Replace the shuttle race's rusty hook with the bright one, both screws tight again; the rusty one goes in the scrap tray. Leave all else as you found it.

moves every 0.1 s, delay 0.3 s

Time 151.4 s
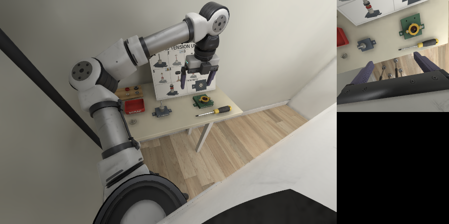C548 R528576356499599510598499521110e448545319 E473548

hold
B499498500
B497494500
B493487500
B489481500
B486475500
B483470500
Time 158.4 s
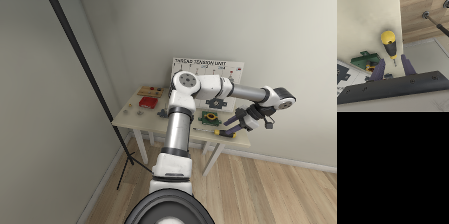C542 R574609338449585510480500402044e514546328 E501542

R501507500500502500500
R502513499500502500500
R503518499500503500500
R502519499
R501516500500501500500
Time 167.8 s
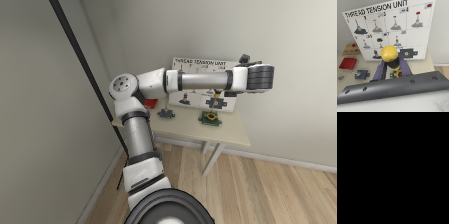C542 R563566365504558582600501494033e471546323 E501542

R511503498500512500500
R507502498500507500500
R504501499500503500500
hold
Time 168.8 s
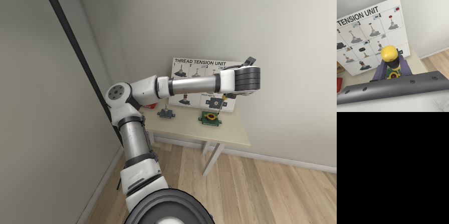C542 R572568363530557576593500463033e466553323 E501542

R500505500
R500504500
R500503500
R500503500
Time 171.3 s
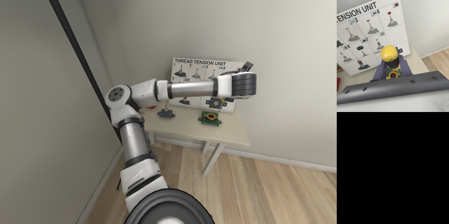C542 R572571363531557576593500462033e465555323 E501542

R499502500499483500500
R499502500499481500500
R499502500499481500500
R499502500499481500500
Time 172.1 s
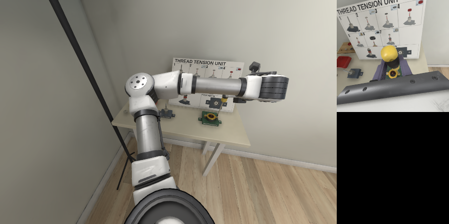C542 R571571363498557582600500503033e483546327 E501542

R500502500499498500500
R500501501499503500500
R500497501499505500500
R500493500499504500500
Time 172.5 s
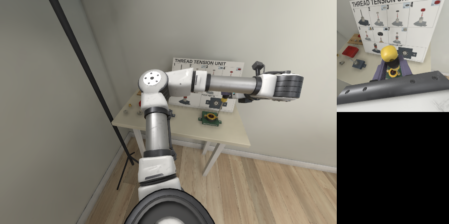C542 R571571363482557580598500522033e492544328 E501542

R500491500
R500493500
R500496500
hold
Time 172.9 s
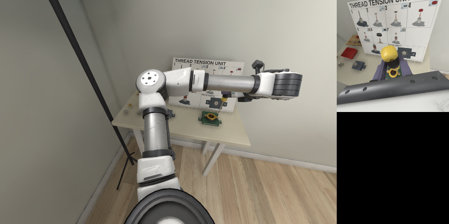C542 R571570363486558581598500517033e490544327 E501542

hold
hold
R500499500499501502500
R500498499498503505500
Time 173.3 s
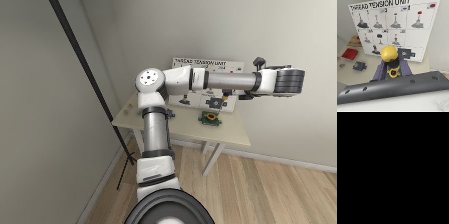C542 R571568363486558581599500517033e490543327 E501542

R500498497496504509500
R500499495493506512500
R501504494491507514500
R501508493491508515500
R501511493491508515500
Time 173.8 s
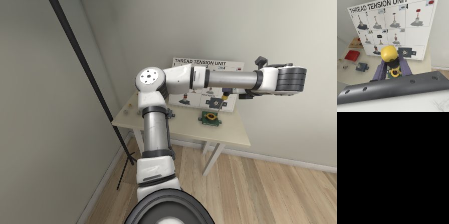C542 R571567363485559579599508513033e490542326 E501542

R501512494491508515500
R501512494490509515500
R500512494490509514500
R500513493490509513500
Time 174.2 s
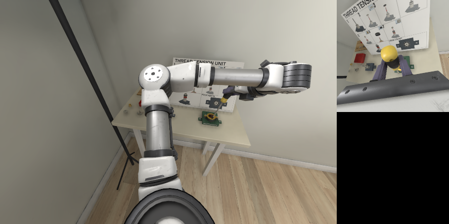C542 R571570360480565573595530500033e493540326 E501542

R501513493490509513500
R501513494489509513500
R501513494489509513500
R501514493489510512500
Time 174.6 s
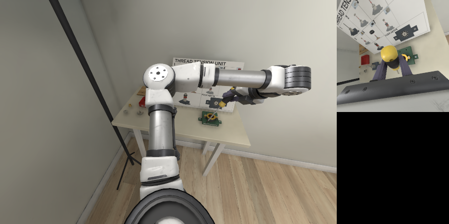C542 R572576357474570566586548482033e496540326 E501542

R501513493489511512500e507497499
R500513493488510512500e506492497
R501513493488510511500e507496498
R501514492488511511500
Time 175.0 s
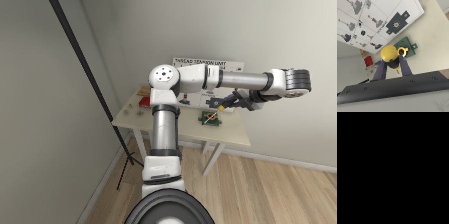C542 R572582354469575558571559462033e500541327 E501542

R501515492488511511500
R501514492488510510500
R502514492488511509500
R502515492487511509500e507504502
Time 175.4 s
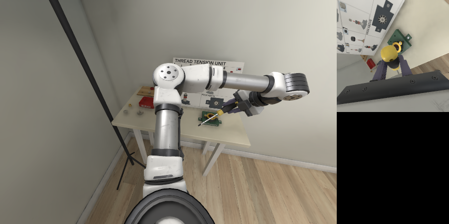C542 R572587351464579550553561442033e503540326 E501542

R501515492487511509500e508496498
R501514492487511509500e508497498
R502514491487512508500
R502515491486512508500
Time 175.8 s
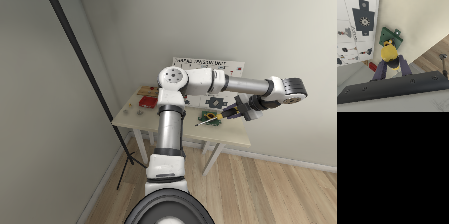C542 R573594348460582541534555424033e506542327 E501542

R502515491486511508500
R502515491486511507500e509501500
R502516491486512506500e508498499
R501515492486512506500e507504501
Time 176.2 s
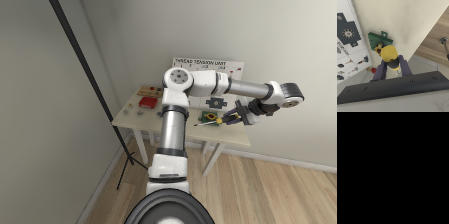C542 R573603347456584532512541410033e508546331 E501542

R502516492486512506500e507511503
R502517493486511505500e508504500
R501517494486511504500e507501499
R500517496490508503500
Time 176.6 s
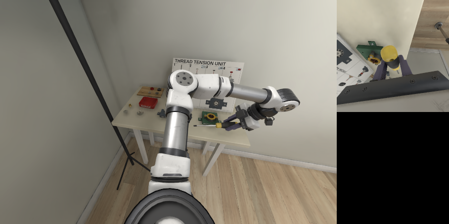C542 R574607341452585523493522403033e512545328 E501542

R500519498494505502500
R500515499
R500509500499501500511
R500503500
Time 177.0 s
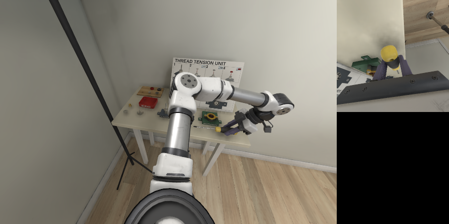C542 R574617341450585514477503403033e515550332 E501542

hold
R500500500
hold
hold
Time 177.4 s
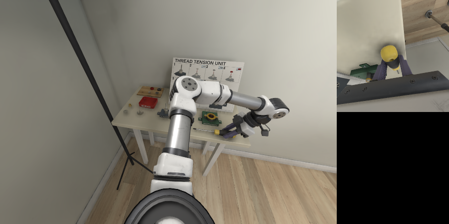C542 R574621341449585513475500403033e515553332 E501542

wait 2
R500495500
R500488500500500500497
R499477501498502498500
R497470503496504496500
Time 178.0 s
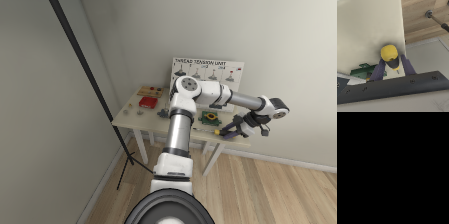C542 R574621341449585513475500403044e515553332 E501542

R493470508494508493492
R488475513492510490485
R484482518492512489500
R482487522492512488493
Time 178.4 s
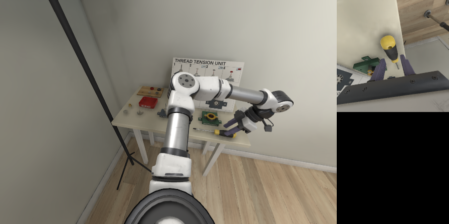C542 R574613341452587512472498404041e512549331 E501542

R481493525492512488500
R480497527493513488500
R481501528494513489500
R482504529495513489500
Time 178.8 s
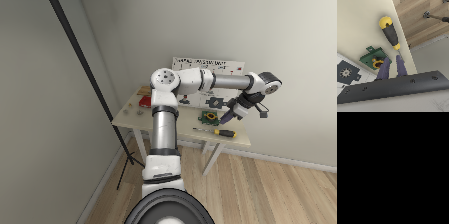C542 R568604349469595508455493411019e496547331 E501542

R484509527496512488500
R486513523496511489500
R492513515497508492500
R497511507499505495500
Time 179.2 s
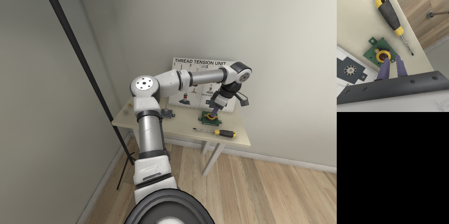C542 R560604361486599503438494422019e482553331 E501542

R499506502500503498500
R499502500
R500500499500500500500
hold
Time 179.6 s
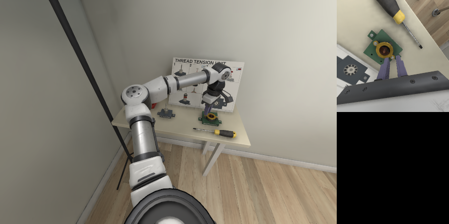C542 R556609367499600500428499430019e474560331 E501542

R500500500
R500502501
R501504501
R501506501
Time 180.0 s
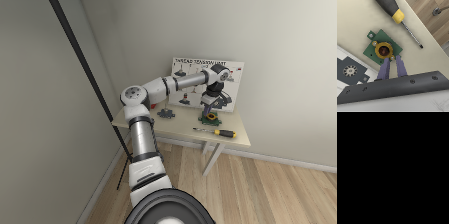C542 R556610367500600500428500431019e473561331 E501542

R500508501
R500508501
R500505501
hold
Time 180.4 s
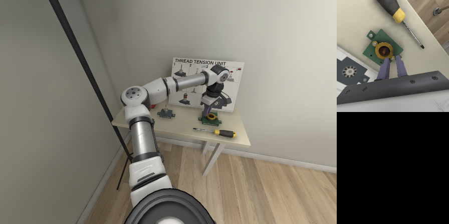C542 R556611368500600500428500431019e474561331 E501542

R500501500
R500501500500500500481
hold
hold
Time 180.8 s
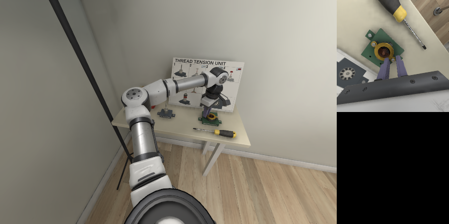C542 R556613368500600500428500431019e473562331 E501542

hold
hold
hold
R500500500500496500500
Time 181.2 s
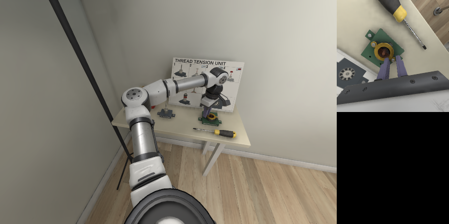C542 R556613368500600500428500431012e473563331 E501542

R500499500500478500500
R500499500500458500500
R500499500500448500500
R500499500500446500500
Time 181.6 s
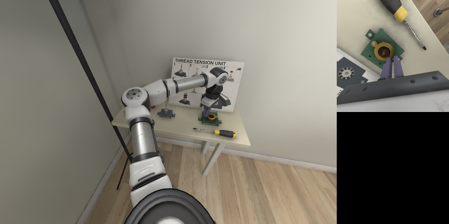C542 R556613368500600500432500427008e473563331 E501542

R500499500500445500500
R500499500500445500500
R500499500500445500500
R500499500500445501500
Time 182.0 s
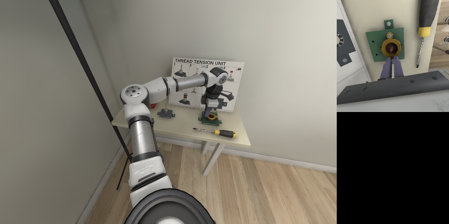C542 R556613368500600500501500400008e473559331 E501542

R500499500500446501500
R500499500500446500500
R500499500501445500500
R500499500500445500500
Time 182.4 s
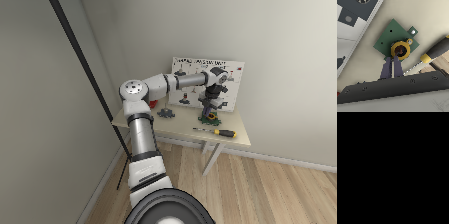C542 R556613368500600500573500432008e474555329 E501542

R500499500500446500500e501498500
R500499500500446500500e500504502
R501499500500445500500
R501499500500445500500e501500500
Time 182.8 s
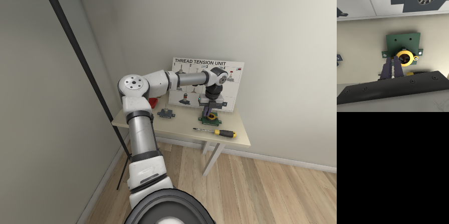C542 R556613368500600500600500505008e474550328 E501542

R501499500500445500500e500504501
R501499500500446500500
R501499500500446500500
R501499500500449500500
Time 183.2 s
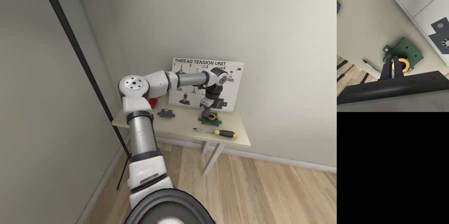C542 R556611365500600500565500576008e475548325 E501542

R501499500500467500500
hold
hold
hold
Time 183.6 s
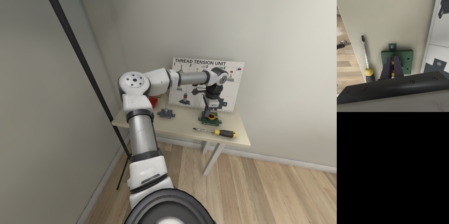C542 R556613368500600500496500600008e475547327 E501542

R501499500500500499510
R501499500500500499508
R501499500500501500500
hold
hold
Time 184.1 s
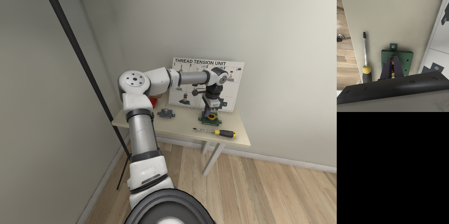C542 R556613368500600500491500600008e476546327 E501542

hold
R499501500500513500500
R499501500500534500500
R500500500500550500500
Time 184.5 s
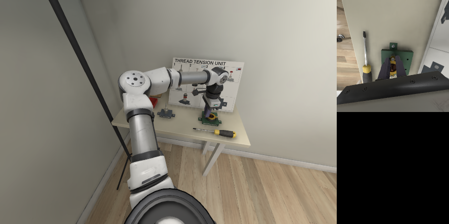C542 R556613368500600500492500600016e476546327 E501542

R500500500500555500500
R500500500500556500500
R500500500500556499500e497517505
R500500500500556500500
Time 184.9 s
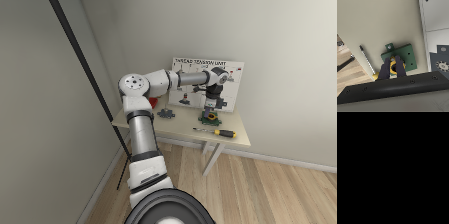C542 R556613368500600500544500590016e475549328 E501542

R500501500500556500500
R501500500500556500500
R500500500500556500500
R500500500500556500500
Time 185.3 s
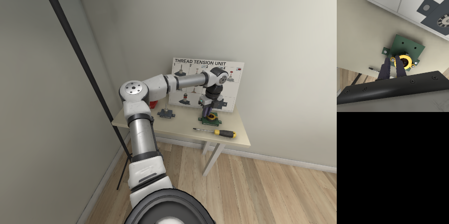C542 R556611365500600500596500529016e474553326 E501542

R500500500500556500500
R500500500500556500500
R500501500500556500500
R500500500500556500500
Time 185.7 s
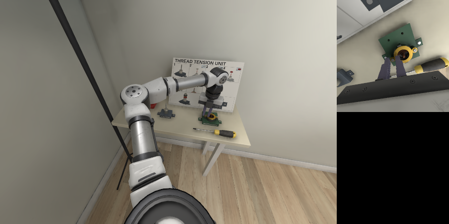C542 R556611365500600500586500450016e474557327 E501542

R500500500500556500500
R500500500500556500500
R500500500500556500500
R500500500500556500500
